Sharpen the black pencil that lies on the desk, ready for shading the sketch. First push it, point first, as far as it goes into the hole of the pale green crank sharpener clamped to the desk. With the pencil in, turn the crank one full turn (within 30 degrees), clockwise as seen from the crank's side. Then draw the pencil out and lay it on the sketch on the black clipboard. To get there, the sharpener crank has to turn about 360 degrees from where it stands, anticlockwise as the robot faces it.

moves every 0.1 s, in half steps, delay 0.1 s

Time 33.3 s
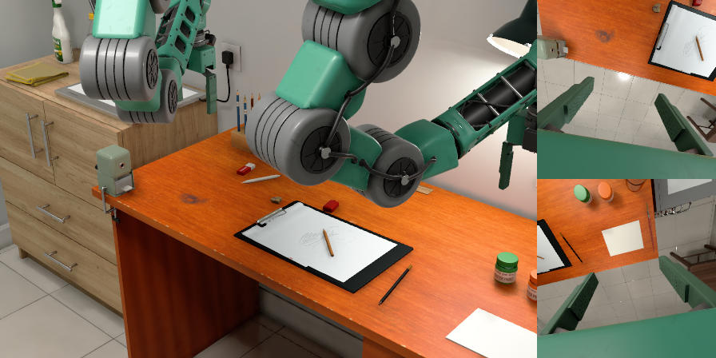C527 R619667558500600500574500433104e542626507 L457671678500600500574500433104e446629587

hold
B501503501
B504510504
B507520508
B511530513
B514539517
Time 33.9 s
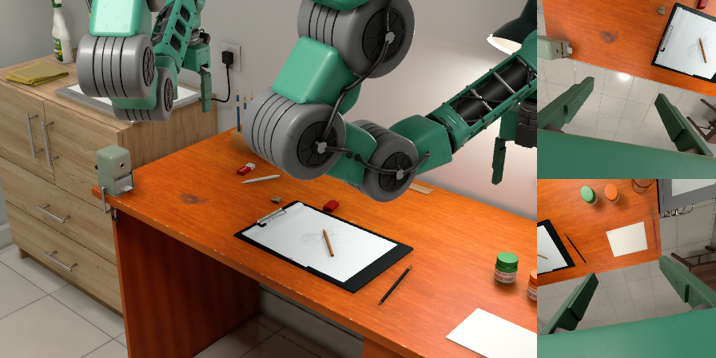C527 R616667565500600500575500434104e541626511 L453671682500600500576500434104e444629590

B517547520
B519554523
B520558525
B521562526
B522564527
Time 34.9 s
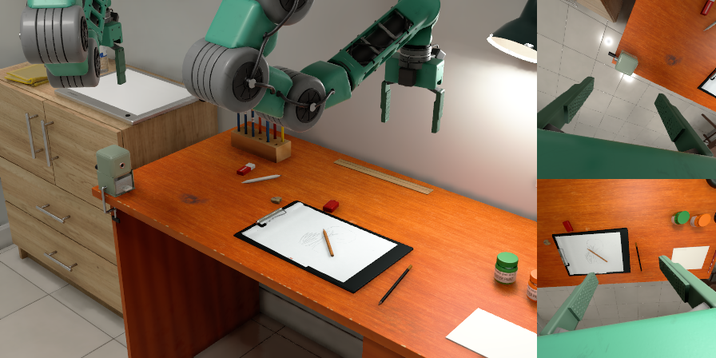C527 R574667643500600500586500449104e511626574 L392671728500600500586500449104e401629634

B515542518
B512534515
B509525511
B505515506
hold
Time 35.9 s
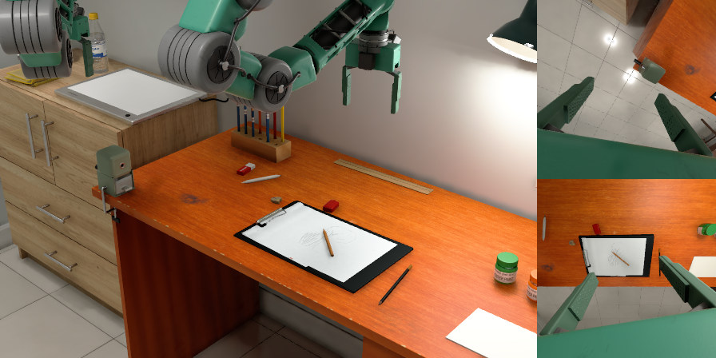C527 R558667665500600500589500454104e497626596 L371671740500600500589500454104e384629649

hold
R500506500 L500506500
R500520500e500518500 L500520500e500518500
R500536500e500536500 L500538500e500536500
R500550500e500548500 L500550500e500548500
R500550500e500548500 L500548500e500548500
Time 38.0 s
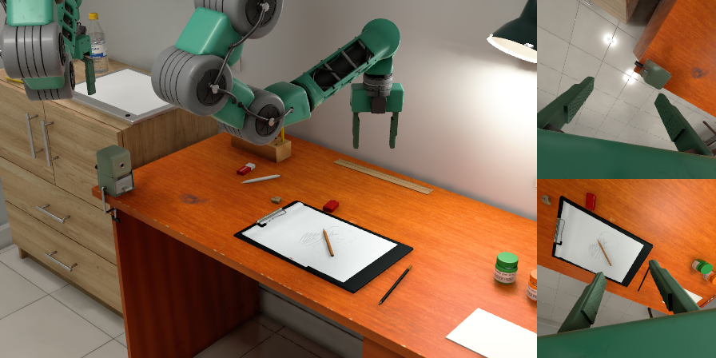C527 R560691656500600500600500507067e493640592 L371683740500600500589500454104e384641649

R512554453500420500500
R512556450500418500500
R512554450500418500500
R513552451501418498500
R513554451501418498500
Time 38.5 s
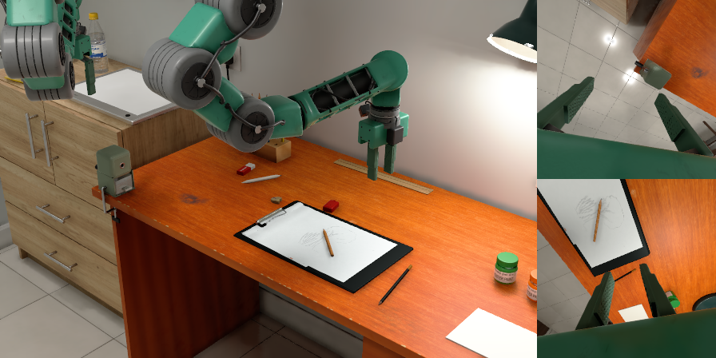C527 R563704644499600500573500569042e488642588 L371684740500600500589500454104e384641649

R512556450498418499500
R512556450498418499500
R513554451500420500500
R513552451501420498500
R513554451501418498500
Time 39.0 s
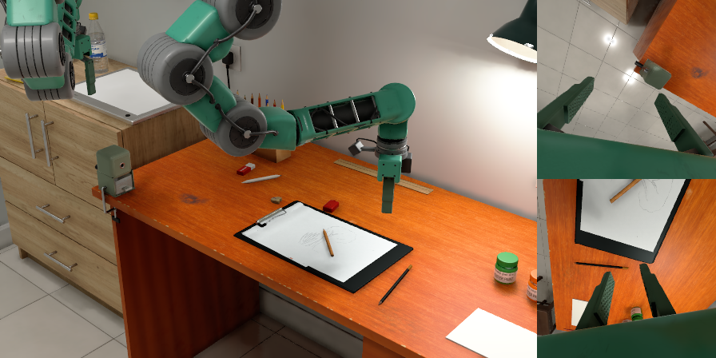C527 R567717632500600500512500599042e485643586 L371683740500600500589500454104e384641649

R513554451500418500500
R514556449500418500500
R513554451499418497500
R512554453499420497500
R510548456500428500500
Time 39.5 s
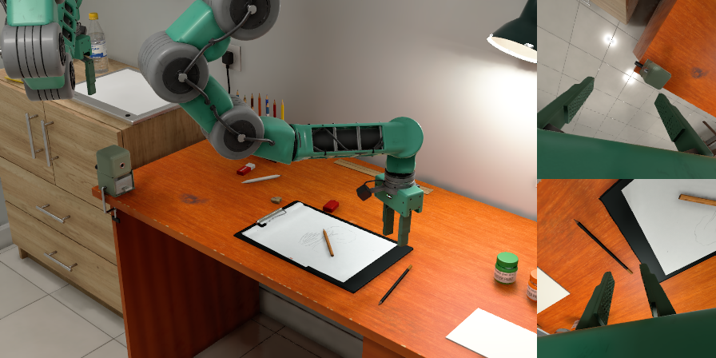C527 R570731620501600500445500583042e484644586 L371684740500600500589500454104e384641649

R511542462500436500500
R509528472500452500500
R504520483498470499500
R503508492500486500500
hold
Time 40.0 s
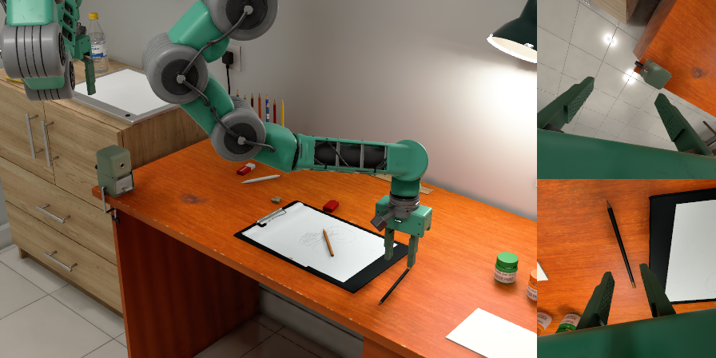C527 R572739612500600500415500553042e485646587 L371683740500600500589500454104e384641649

hold
hold
hold
R498510499498500499476e500494500 Le500502500
R498522496
R494540494500498500500
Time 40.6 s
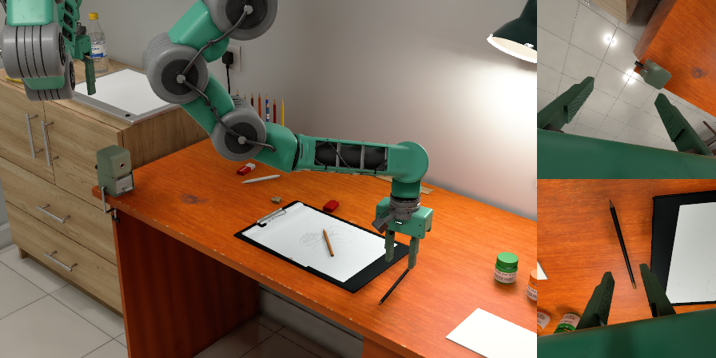C527 R572740612500600500415500553042e486646587 L371684740500600500589500454104e384642649

R494550494
R496550495
R497544498
R500534500
R500528500
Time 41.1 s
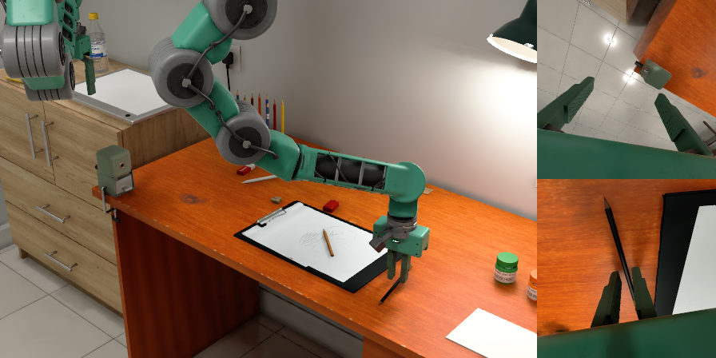C527 R571751611500600500415500552018e488648588 L371684740500600500589500454104e384642649

R501516498
R500510500
hold
R498508499500500500491
R498508499500500500491
R498508499500500500491
hold
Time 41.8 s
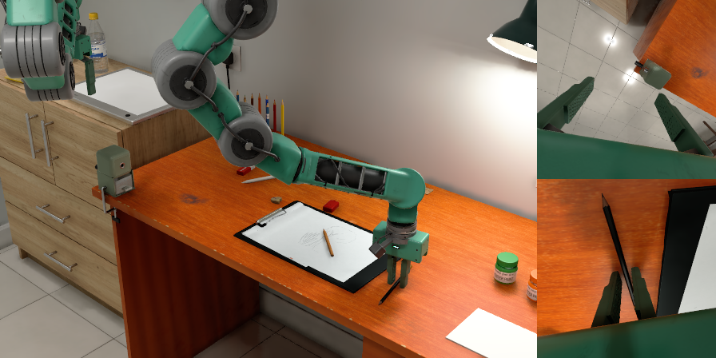C527 R571754611500600500415500552018e489649588 L371684740500600500589500454104e384642649

hold
R497506501500500500488
R497504501
hold
hold
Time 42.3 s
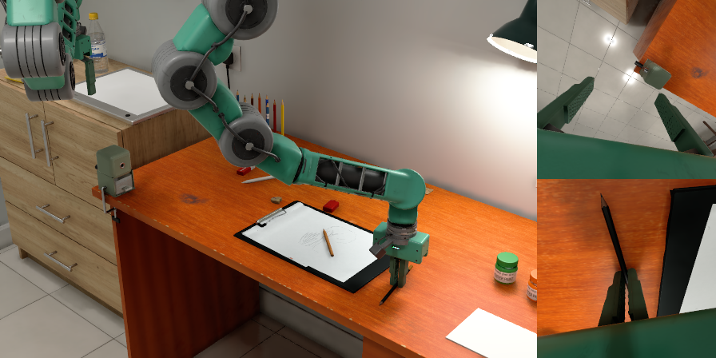C527 R571754611500600500415500552007e489649588 L371684740500600500589500454104e384642649

hold
R497494501
R496484502
R490468508500504500500
R480456516500508500500
R456452531500516500500
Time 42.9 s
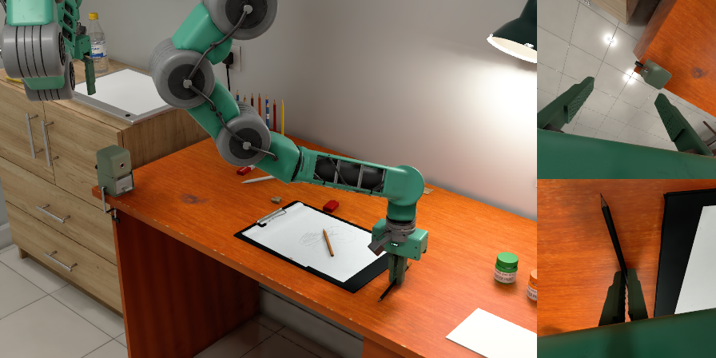C527 R570751611500600500415500553007e487648588 L371684740500600500589500454104e384642649

R434456545500524500500 L500500500500500500460
R410464563499534502500e439502462 L499504502501506498460e500498500
R394470576499540502500 L501512503501514498460e501504496
R384474581502542501500 L501524503504526498500e500508493
R381476582502544501500 L502534504506536494460
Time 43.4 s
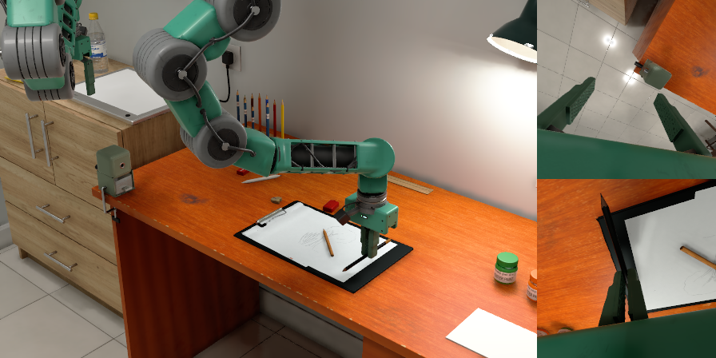C527 R553741623501600499429501570007e475647580 L371685741501600500587499451096e384642649

R384476581502544501500 L504544505507548493460
R384476581501544503500 L504550508507554493467
R383476583501544503500 L506552509508558491500
R382476585502544501500 L506554509508560491500
R383476583502542501500 L506552506507560490500
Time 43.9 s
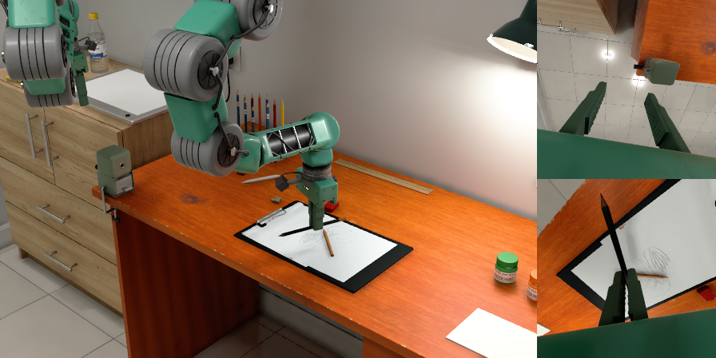C527 R524735643501600499459501591007e476645567 L372695742507600504561499421060e384645647

R384476584502542501500 L506550506505558489500
R384476584501544503500 L507552504503558488500
R383476586501544503500 L507552504503558488500
R382476585501544503500 L505552503502560489500
R382476585501544503500 L503550502502558489500
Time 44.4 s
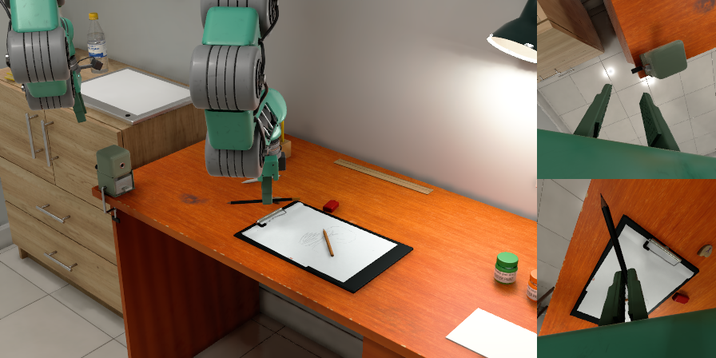C527 R496729663501600500495500600007e488649571 L374708743519598501514498401046e383647650

R382476585502544501500 L503552502501558488500
R382474585502544501500 L504552501498558489500e490494541
R382476585500542500500 L502552501498560489500e490490548
R383474586501542503500 L502550501497558491500
R383474586501544503500 L500546500497552491500
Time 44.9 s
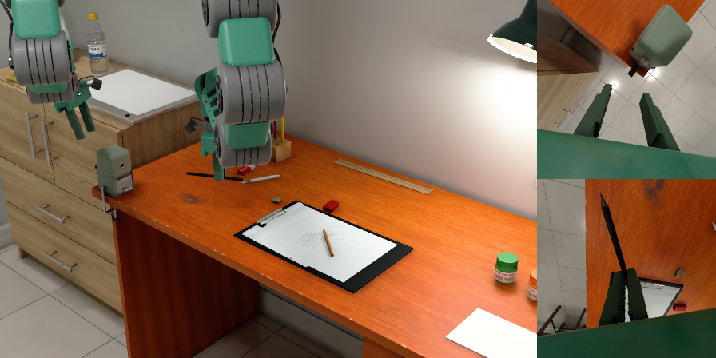C527 R467723683501600500531500595007e488652591 L375721744526596489464499407046e380646660

R385474582502542501500 L503538499496546492500
R393476575500540500500 L501528498497534493500
R409480565500534500500 L500518500499522497500
R436484546501524503500 L500510500501510498500
R460492528501516503500
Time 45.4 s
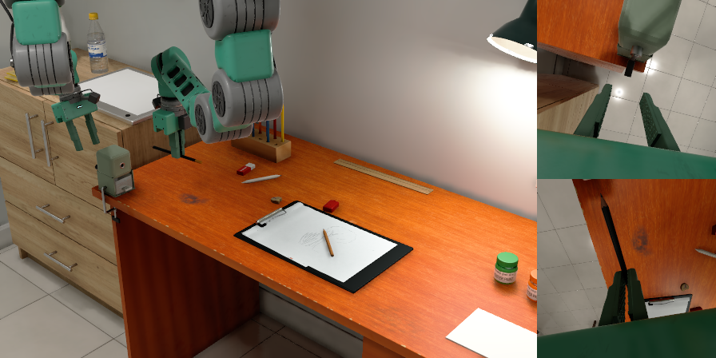C527 R440717702501600500561500579007e477650615 L375729744526594477434500424046e379646669

R481496514
hold
hold
hold
R500500500
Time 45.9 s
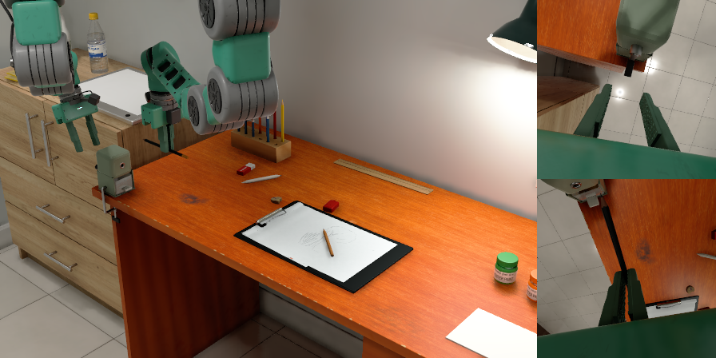C527 R435716706499600500567500574007e475648620 L375730744526594477433500426046e379646669

hold
hold
R497508498 L502508497
R492518494 L505516496
R483534489 L511530491
R475546483 L515540488499500502500
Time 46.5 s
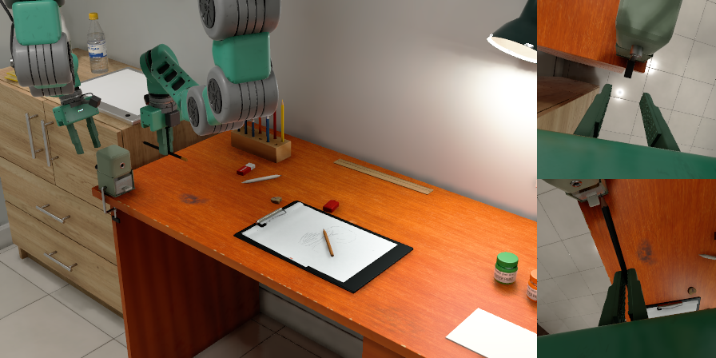C527 R434718705500600500567500575007e474649620 L376732743526594477433500425046e379646669

R469556482 L517548485
R467562481501500498500 L521550483500500500486
R468554486 L522544481
R469542492 L523538479500500500500
R476524501 L522530481
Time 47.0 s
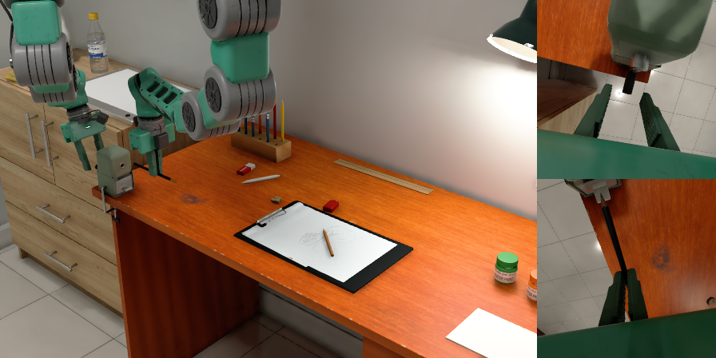C527 R426731701501600500567500574007e472651620 L381743739526594477433500425045e380650667

R478514507 L518524483
R481504514 L513516487
R481502514 L507510493
R479500517 L504504498
R477500521 L503502499500500500468
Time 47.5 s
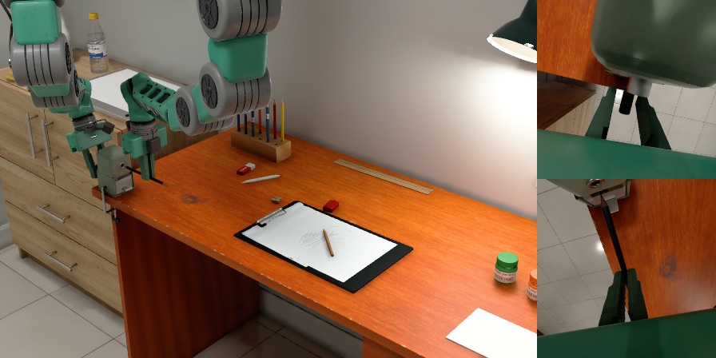C527 R421734703500600500567500574007e468650624 L384748736525594477433499426032e381652664

R475500524
R473500526
R472500527
R473498526
R476498522
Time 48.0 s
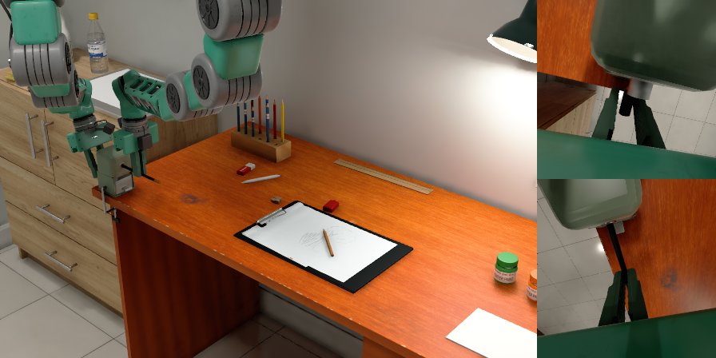C527 R415734709500600500567500575007e463645631 L384748736525594477433499426020e381652664

R482498517
R488500511
R493500507
L500500500
hold
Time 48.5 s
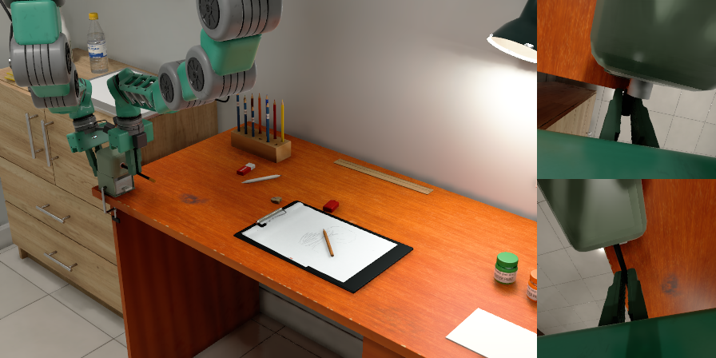C527 R412735712501600500567500574007e459641636 L384748736525594477433499426014e381652664

hold
L504500505
L508498510
L517496518
L523490527
L528478533
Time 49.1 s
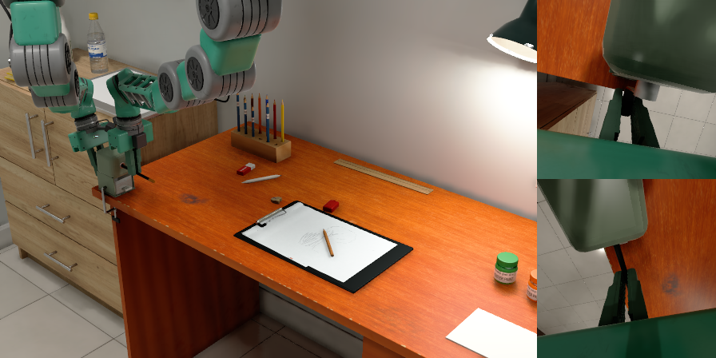C527 R411735712501600500567500574007e459641636 L386748738525594477433499426015e381651667

L528468533
L523460527
L516454523
L510450514
L503448507
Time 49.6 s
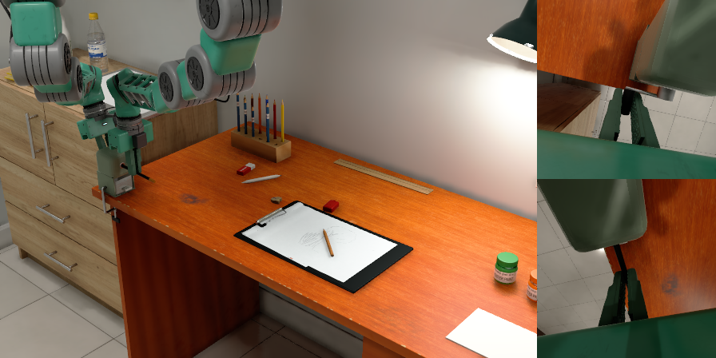C527 R411735712501600499567500574007e459641637 L391740743525594477433500426015e382650669

L494448498
L484452487
L477462477
L469470470
L463482461
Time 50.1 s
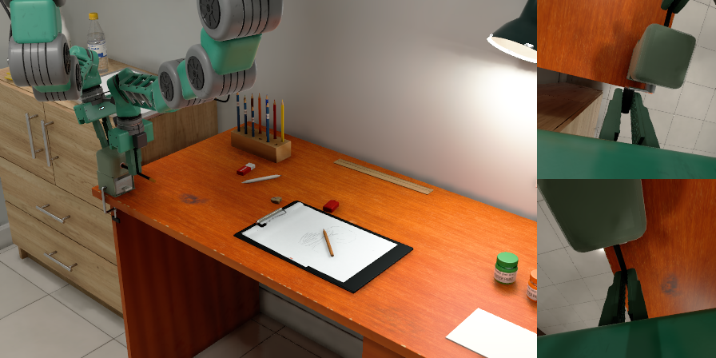C527 R412735712501600499566500575007e459641637 L390729742526594478433501426015e382648665

Re501502498 L458494455e498490470
L455510451
L459522454
L463534458
L468540465
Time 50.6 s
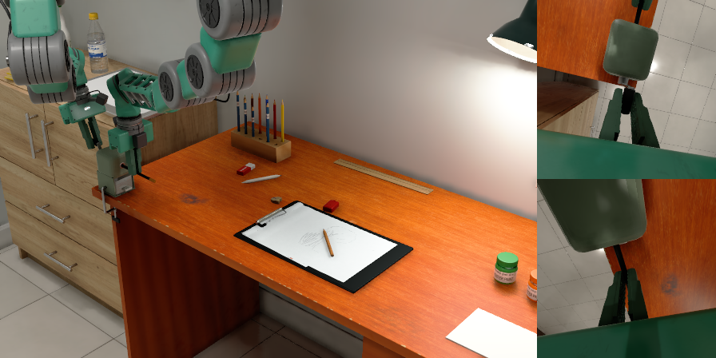C527 R412735712501600499567500575007e459641637 L382727733526594478433501426015e382646657

L476546472
L483548479
L490552486
L496552495
L505552503
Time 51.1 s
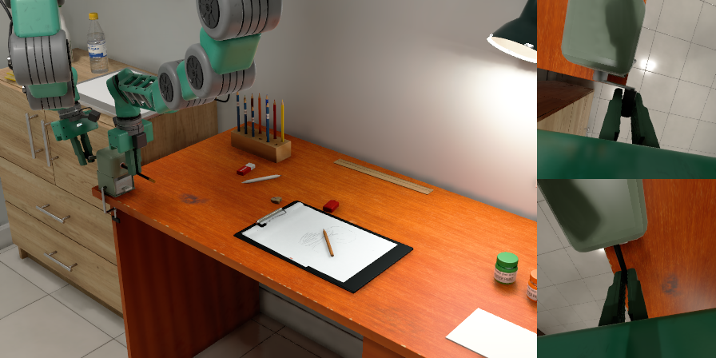C527 R411735712501600499567500574007e459641636 L377737728526594477433500426015e382649655

L513546513
L522540524
L529532532
L533520537
L535508538
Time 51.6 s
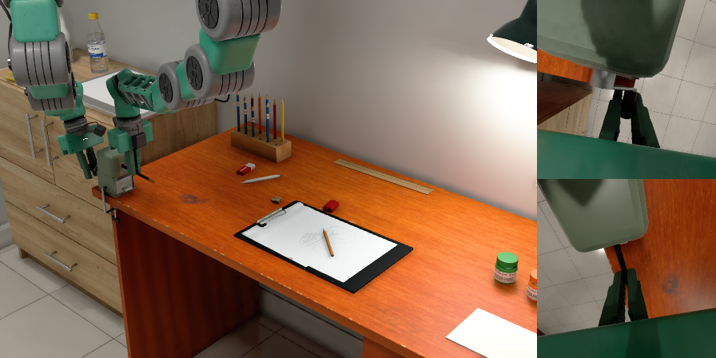C527 R411735712501600500567500574007e459641636 L380748731525594476433499426015e381651660

L528498533
L521494523
L512492515
hold
hold
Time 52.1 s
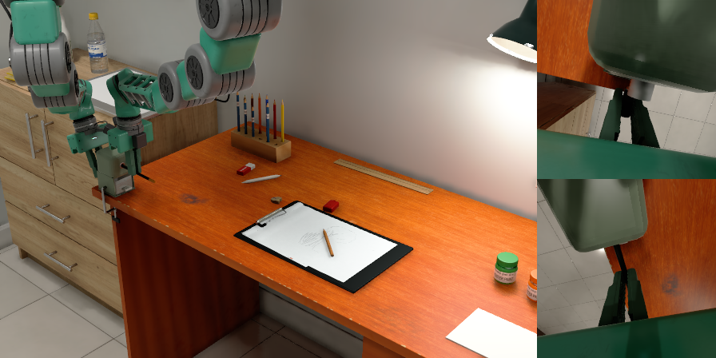C527 R411735712501600499567500574007e459641636 L384749736525594477433499426014e381652665

hold
R502496504 L504494505500500500526
R506496499
R517496489
R529500478
R539502466
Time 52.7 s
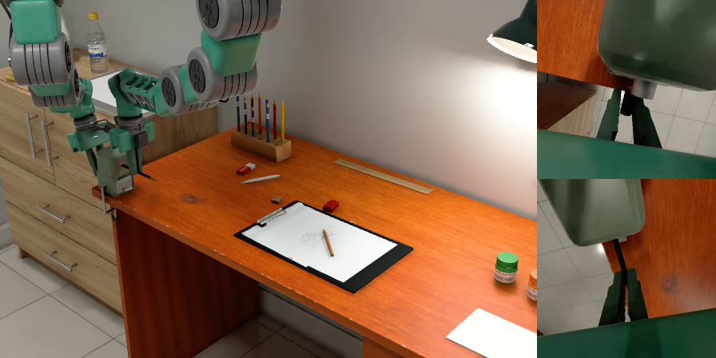C527 R413734711500600500567500575007e460643634 L385748737525594477433500426022e381651665

R546502459 L501502498
R555502453 L498496503
R563502453500502500500 L493488507
R572504449500504500500 L485476512
R580504448498508499500e551518431 L479464517e498498503
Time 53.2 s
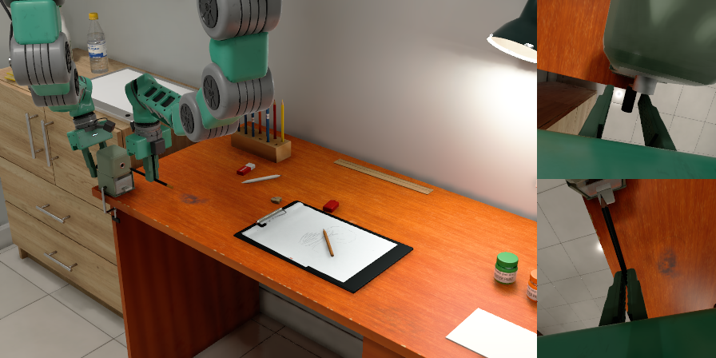C527 R426734700500600501567500574006e471652620 L384746737525594477433499426040e381651666

R590506447498510499500 L476452522
R595508450500512500500 L475442524500500500540
R601510449500514500500 L476432522500500500540
R599510448498514499500 L479428517500500500540
R601508449498514499500 L480420516500500500540
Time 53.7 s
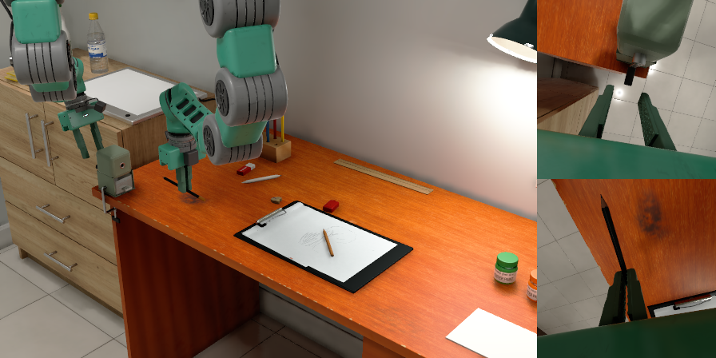C527 R449736687499600501574500567006e483657602 L378733742525594477433500425040e380649667

R601510449498514499500 L483418515500500500540
R601508449501514498500 L485422512498500499540
R599508448501514498500 L487434508498500499540
R599508448501514498500 L490450508500500500540
R600510451498512499500 L495470504
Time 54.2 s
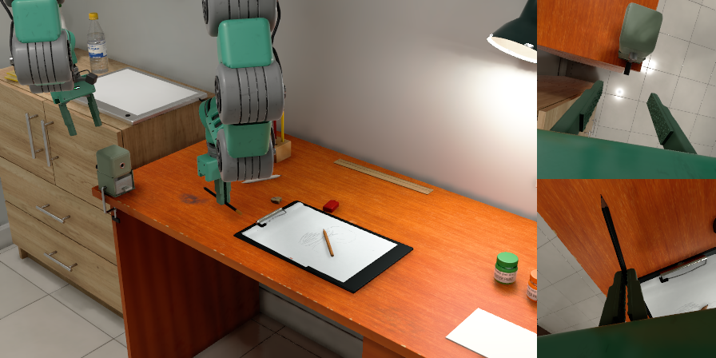C527 R474738675500600501582500558006e490657584 L374715745526594477434500425078e379644668

R601510449498512499500 L499486502
R600508451498514499500
R598508450501514498500
R598508450501514498500
R598510450499514497500
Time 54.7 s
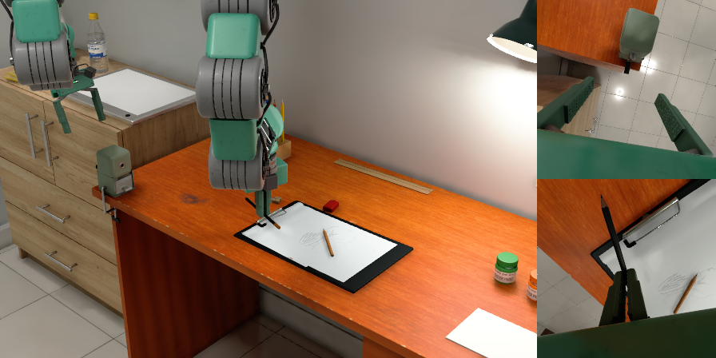C527 R499740662499600501588500548006e488656572 L374712746526594477434500425104e379643669

R595512455498512499500
R581520460498510499500
R564528468501508498500
R539538480499506497500
R521542490
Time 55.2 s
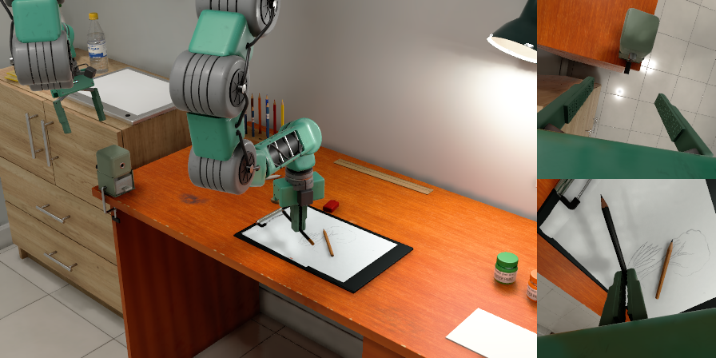C527 R518744652500600501592500540006e481655569 L374712746526594477434500425104e378643669

R508536498
R503528499
R500518500
R500512500
hold
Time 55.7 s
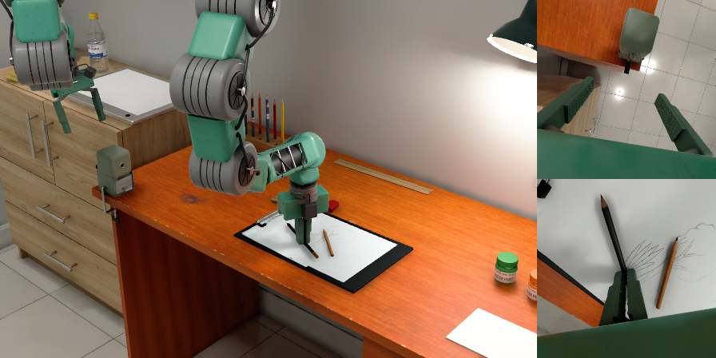C527 R520752652500600500592500539006e481657571 L374712746526594477434500425104e379643669

hold
hold
R500500500500500500510
hold
hold
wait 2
